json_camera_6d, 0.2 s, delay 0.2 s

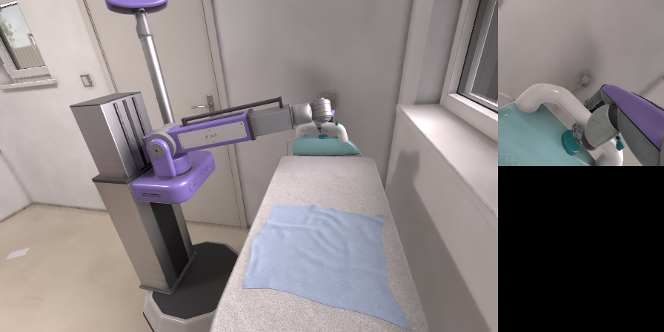R 315 -165 1066, 27 59 76, 22 -81 55, 4, tips 15 36 120, 21 59 122, 5 51 121, -13 51 118, -27 60 107. Camera 1337, -12 -89 -44
{"arm": {"position": [0.315, -0.165, 1.066], "rotation": [-0.937, -0.015, 0.349, 0.218, -0.806, 0.550], "gripper": 0.004, "thumb": [0.015, 0.036, 0.120], "index": [0.021, 0.059, 0.122], "middle": [0.005, 0.051, 0.121], "ring": [-0.013, 0.051, 0.118], "little": [-0.027, 0.060, 0.107]}}

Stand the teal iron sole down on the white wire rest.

{"arm": {"position": [0.314, -0.164, 1.066], "rotation": [-0.937, -0.015, 0.349, 0.218, -0.806, 0.550], "gripper": 0.003, "thumb": [0.015, 0.036, 0.120], "index": [0.021, 0.059, 0.122], "middle": [0.005, 0.052, 0.121], "ring": [-0.013, 0.051, 0.117], "little": [-0.027, 0.061, 0.107]}}
